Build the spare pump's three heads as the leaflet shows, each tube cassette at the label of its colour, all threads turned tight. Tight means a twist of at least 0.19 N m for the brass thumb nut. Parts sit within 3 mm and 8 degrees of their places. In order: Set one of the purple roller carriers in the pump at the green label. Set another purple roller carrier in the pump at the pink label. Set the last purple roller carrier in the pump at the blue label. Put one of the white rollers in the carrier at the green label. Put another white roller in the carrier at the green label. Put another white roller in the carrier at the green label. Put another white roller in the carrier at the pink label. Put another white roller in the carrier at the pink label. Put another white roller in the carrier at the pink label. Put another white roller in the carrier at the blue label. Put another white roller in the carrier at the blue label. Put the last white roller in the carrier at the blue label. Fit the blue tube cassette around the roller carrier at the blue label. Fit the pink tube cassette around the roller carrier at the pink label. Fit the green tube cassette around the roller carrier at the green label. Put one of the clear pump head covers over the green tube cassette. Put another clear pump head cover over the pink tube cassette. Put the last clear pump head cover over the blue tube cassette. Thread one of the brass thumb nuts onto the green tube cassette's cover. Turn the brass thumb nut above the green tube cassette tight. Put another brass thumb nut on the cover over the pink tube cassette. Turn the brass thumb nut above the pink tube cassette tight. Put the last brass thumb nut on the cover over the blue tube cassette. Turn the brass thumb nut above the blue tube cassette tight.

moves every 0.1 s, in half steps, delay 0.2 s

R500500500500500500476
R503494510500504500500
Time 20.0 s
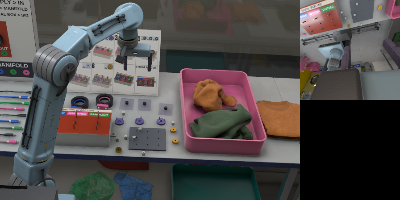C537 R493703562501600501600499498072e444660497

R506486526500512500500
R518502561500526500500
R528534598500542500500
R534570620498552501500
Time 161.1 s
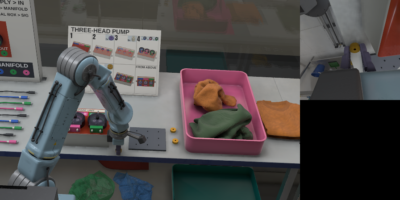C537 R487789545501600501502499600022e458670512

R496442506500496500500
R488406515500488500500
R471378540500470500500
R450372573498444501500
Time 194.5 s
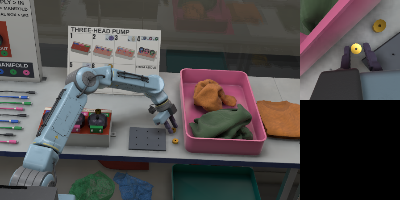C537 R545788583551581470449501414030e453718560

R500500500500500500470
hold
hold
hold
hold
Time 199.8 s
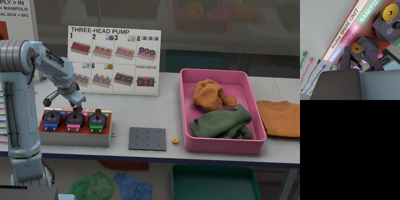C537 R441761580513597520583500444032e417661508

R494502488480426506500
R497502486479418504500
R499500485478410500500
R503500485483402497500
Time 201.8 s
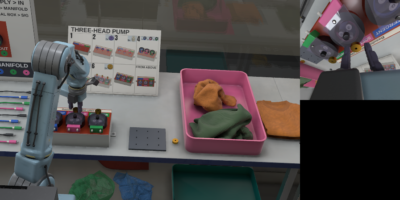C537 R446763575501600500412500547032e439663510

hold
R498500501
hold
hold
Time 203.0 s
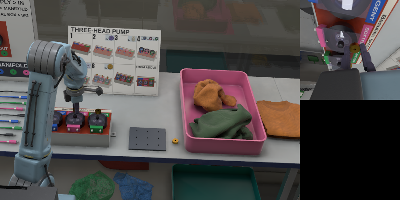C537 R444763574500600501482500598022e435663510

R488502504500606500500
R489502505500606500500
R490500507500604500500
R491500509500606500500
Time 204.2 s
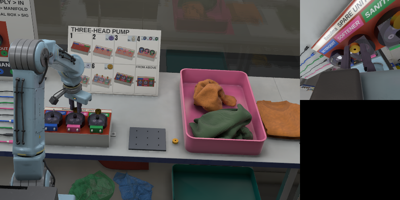C537 R441764578500600501577500436022e421664515

R510500506500610500500
R509500504500610500500
R510500502500612500500
R509500500500610500500
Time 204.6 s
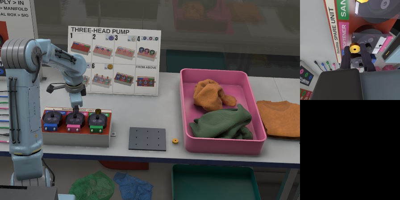C537 R443764579500600501503501400022e415666518

R510500497500612500500
R509500495500610500500
R505500493500608500500
R504500491500610500500
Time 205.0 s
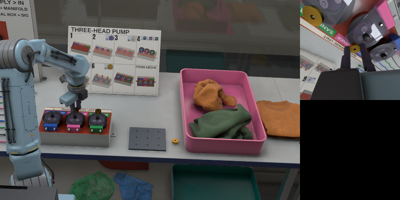C537 R445764578500600501428500431022e408668521

R502500490500612500500
R500500491500612500500
R497500490500610500500
R495500491500610500500
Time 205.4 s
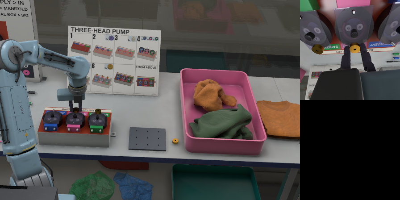C537 R446764576500600501400500508022e398672523

R494500492500610500500
R493500495500596500500
R494500496500556500500
hold
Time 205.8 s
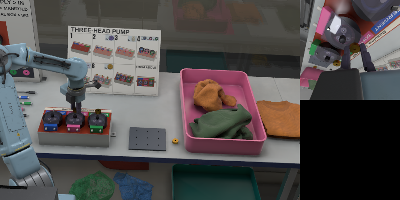C537 R445764574500600501437499577022e386680528

R498500501
hold
R498500501500498500510
hold
hold
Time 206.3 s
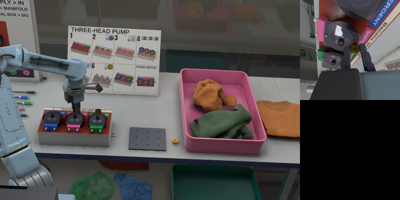C537 R445764574500600501443499582022e385681528

hold
R498498501
R501490497
R504484498500484500500
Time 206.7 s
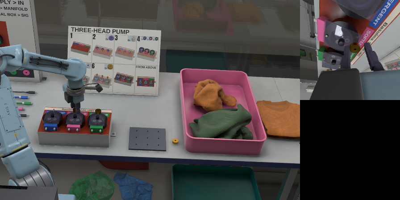C537 R445764574500600501443500582032e385681528

R508490503500442500500
R509498509498406501500
R507500510498392501500
R504500512500390500500
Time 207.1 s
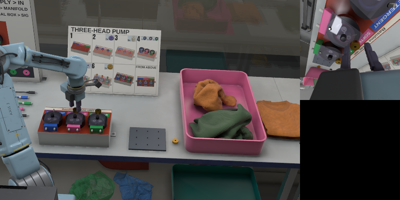C537 R446761575500600500416500554032e391676525

R503500514500388500500
R498500514500390500500
R496500513500390500500
R495498512500392500500
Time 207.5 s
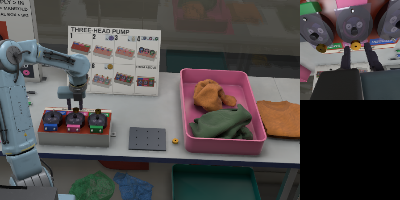C537 R446762578501600501404501472032e403670521

R492500511500390500500
R488500508498392501500
R487500505498392501500
R486500503500390500500
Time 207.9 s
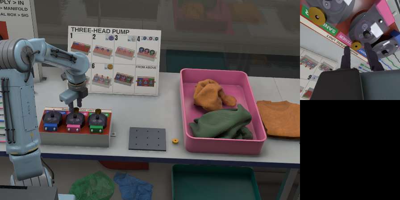C537 R445761580501600501457501410032e411667519

R486500498500388500500
R486500498500390500500
R487500496500392500500
R488500490500390500500
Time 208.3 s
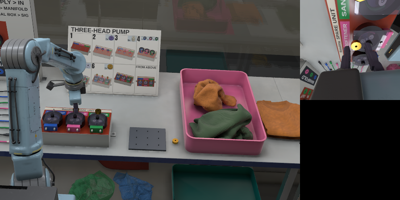C537 R442761580500600501539501408032e417665516

R492500488500392500500
R494500488500392500500
R495500487499390498500
R500500487499392498500
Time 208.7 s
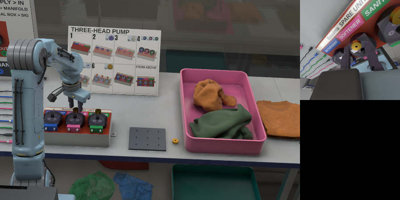C537 R440761578500600501595500468032e423663513

R503500487500392500500
R505500488498396501500
R507500487500394500500
R508500489500394500500
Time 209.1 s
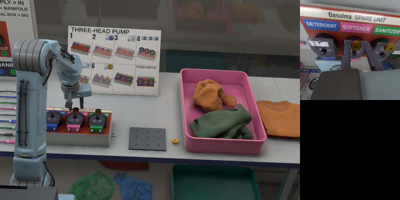C537 R440761575501600501588499547032e427662511

R510500493500398500500
R511500495500398500500
R513500495500400500500
R513500498500400500500
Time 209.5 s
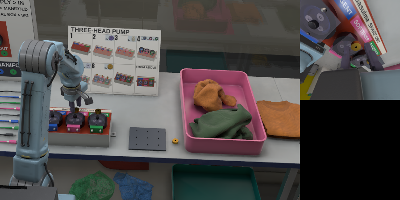C537 R442762573501600501528499596032e432662508

R513500503498400501500
R512500505498402501500e515502503
R513504507500400500500e516504505
R511510508500396500500e522508509
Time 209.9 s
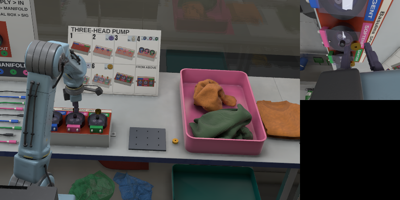C537 R445761573501600500454500589032e436662508

R508514507500412500500
R501510506501452502500
R497502504500486500468
R496500502500500500500
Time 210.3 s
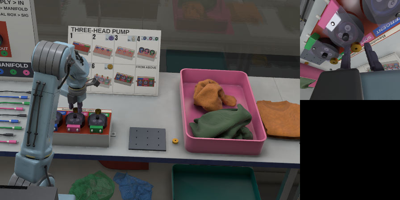C537 R446764575500600501412500547032e440663510

hold
hold
hold
hold
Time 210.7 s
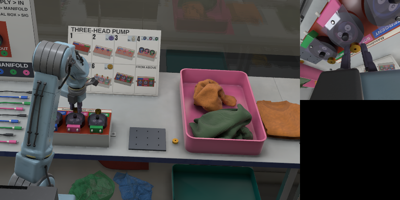C537 R446764575501600501411500547024e440663510

R497500499500518500500
R495500496500558500500
R493502495500590500500
R488502495500604500500
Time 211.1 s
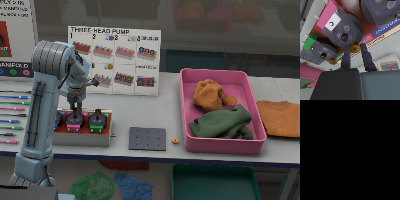C537 R446764575501600501422500563024e438663510

R487502497500606500500
R488502499500608500500
R487502502500606500500
R488502504500608500500
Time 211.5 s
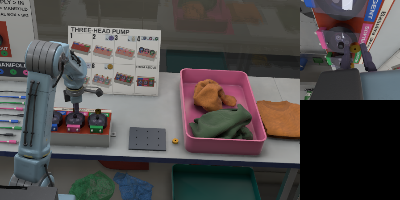C537 R444764573501600501490500600024e434662510

R488502506500608500500
R488502508500606500500
R491502509500604500500
R493502513500606500500
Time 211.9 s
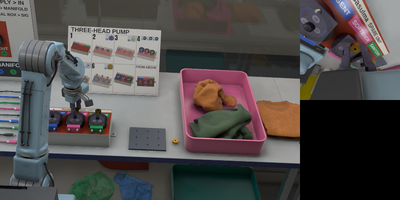C537 R441764574500600500565499576024e429662511

R495502512500608500500
R497500513502608499500
R500500513502612499500
R503500514500614500500
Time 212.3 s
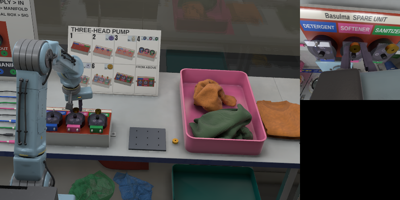C537 R440764576500600501600500506024e424663513

R505500513500612500500e469508518
R507500510500608500500
R509500509500610500500
R510500506500612500500
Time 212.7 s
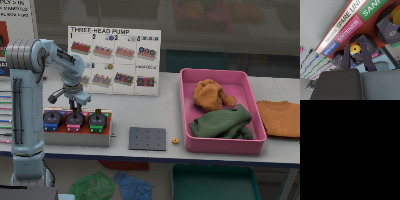C537 R441764578500600501571501429024e418665516

R512500505499612498500
R512500501499612498500
R511500499500610500500
R510500497500610500500
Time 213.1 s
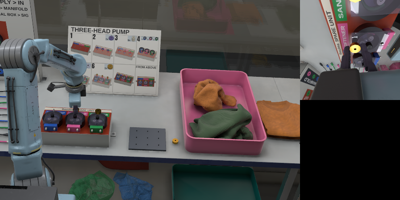C537 R443764579500600501493501400024e412667519

R509500495500610500500
R508500494500610500500
R506500490500610500500
R503500489500608500500
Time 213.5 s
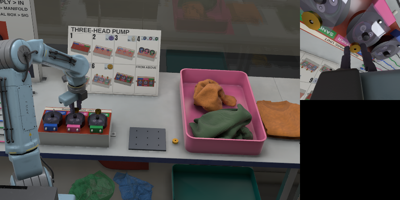C537 R445764578500600501421500439024e405669522

R502500490500612500500e444528517
R499500489500612500500e438534520
R495500491499612498500e440536519
R494500492499610498500e438540520
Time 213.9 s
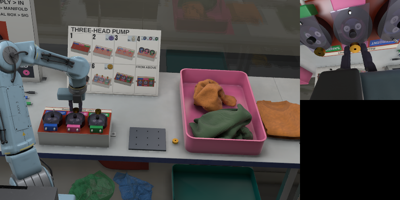C537 R446764576500600501402500518024e394675526

R492500493502608499500
R494500496502578499500
R496500500500532500500
hold
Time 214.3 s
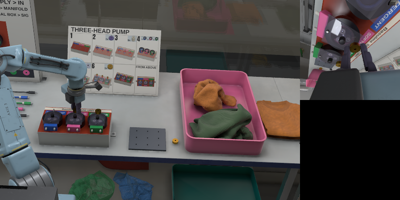C537 R445764574500600501440500580024e382684530

hold
R496500502500498500510
R496500502500498500508
hold
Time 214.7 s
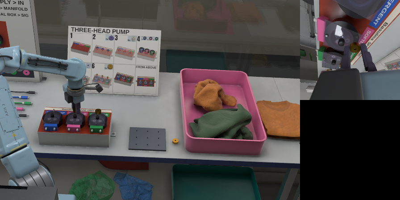C537 R445764574501600501443500582024e382684530

hold
R499496503
R500488500
R502484499500484500500
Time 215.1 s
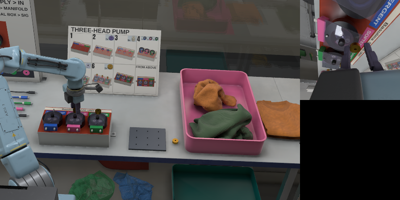C537 R445764574501600501443500582032e382684530

R506488504500442500500
R511496508498406501500
R510500511498390501500
R505500513500390500500
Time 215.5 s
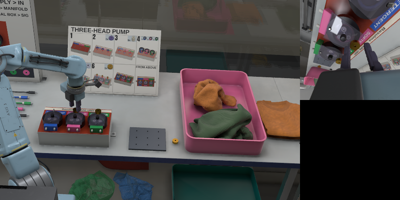C537 R446761575501600500415500553032e388678526

R500500513500392500500
R497500513500392500500
R496500513500390500500
R495500512498392501500
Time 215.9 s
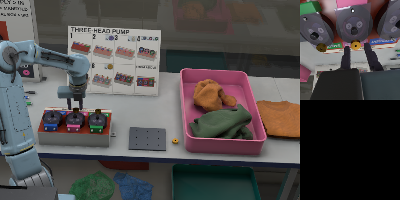C537 R446761578501600501404501472032e400671522

R492500511498390501500
R488500508500390500500
R487500505500390500500
R486500503500388500500
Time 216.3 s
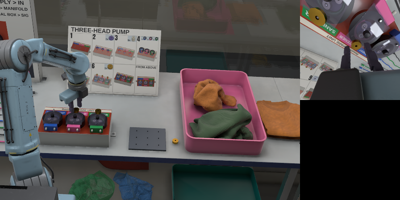C537 R445761580501600501456501410032e409667520

R487500500500390500500
R487500496498392501500
R487500496498390501500
R489500492500390500500
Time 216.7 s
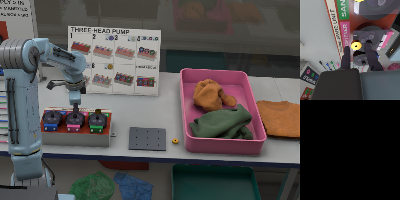C537 R442761580500600501538501407032e416665517

R490500489500392500500
R492500488500392500500
R495500487500390500500
R499500485500392500500
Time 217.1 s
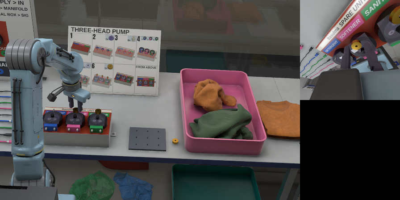C537 R440761578500600501594500467032e421663514

R502500486500392500500
R505500488500396500500
R508500489500396500500
R508500489500396500500
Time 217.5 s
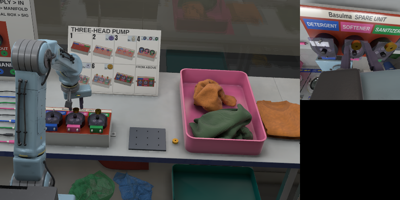C537 R440761575500600501588499547032e426662511

R509500491500398500500
R512498494500400500500
R514500497500400500500
R513500500500400500500
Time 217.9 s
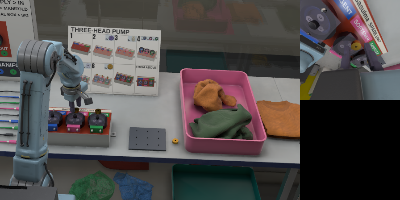C537 R442761573501600501530499596032e431661508

R512500501500400500500e513500500
R511500503500400500500e514502502
R510504506500400500500e519504506
R512512510500396500500e525508510
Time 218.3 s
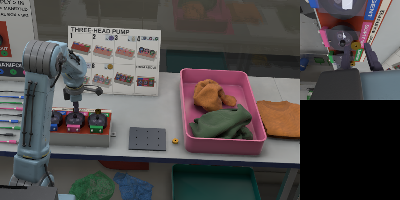C537 R445761573501600501455500590032e434662508

R507516510500414500500e522510513
R501510506498454501500
R497502504500486500468
hold
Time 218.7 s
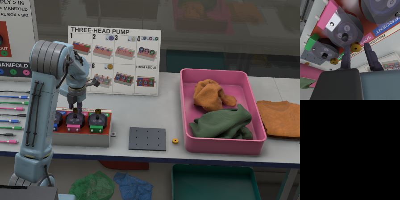C537 R446764575501600501413500548032e439663511

hold
hold
hold
hold
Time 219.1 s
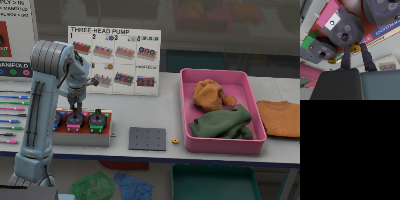C537 R446764575501600501412500548024e438663511

R497500499500518500500
R495500496500558500500
R490500494501590502500
R488500495501602502500
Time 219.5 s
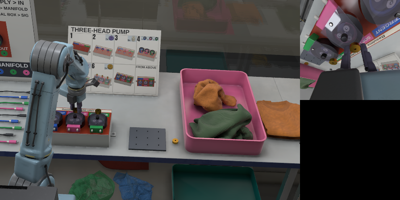C537 R446764575501600501424500565023e437663510

R487500497500606500500
R488500499500604500500
R487500502500606500500
R488500504500606500500
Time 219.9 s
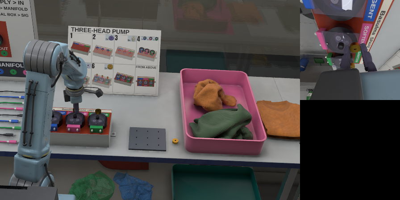C537 R444764573501600501492499600023e432662510

R488500506500606500500
R488500508500606500500
R491500509500606500500
R496500509500606500500
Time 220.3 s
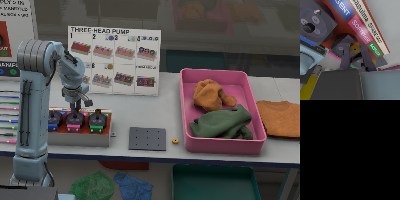C537 R441764574500600501567499575023e428663512

R496500509500610500500
R498500510500612500500
R498500510500610500500
R501500511500610500500e469508514
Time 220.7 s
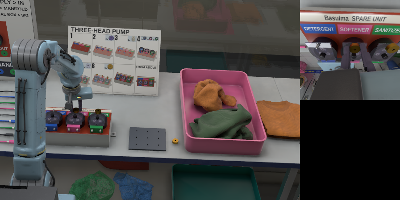C537 R440764577500600501600500502022e423663514

R503500510500610500500
R505500509500612500500
R506500508500610500500
R507500505500610500500
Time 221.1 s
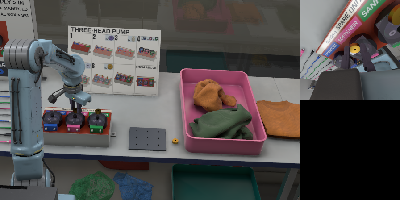C537 R441764579500600501568500427022e417665517

R508500503500612500500
R508500503500612500500
R507500501500608500500
R508500498500610500500
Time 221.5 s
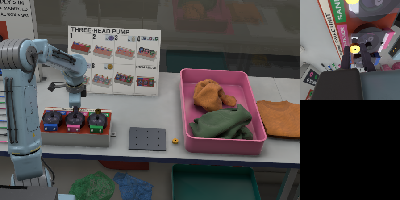C537 R444764579500600501490501400022e411667520

R507500496500610500500e456516516
R504500495500610500500
R504500494500610500500
R501500493502610499500
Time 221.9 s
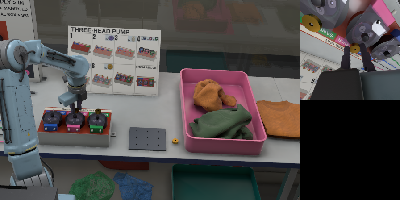C537 R446764578500600500419500441022e402671523

R501500493502612499500
R498500492502610499500
R496498493502610499500
R495498494500608500500
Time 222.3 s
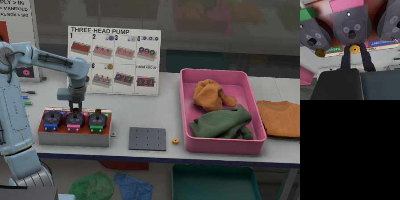C537 R446764576500600500402500521022e391677527

R493498495500608500500
R495498498502576499500
hold
R501498502502504499500
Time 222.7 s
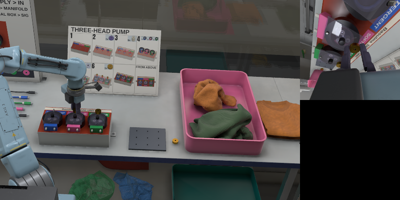C537 R445764574500600500441500580022e380686531

hold
R501498502500500500510
hold
hold
hold
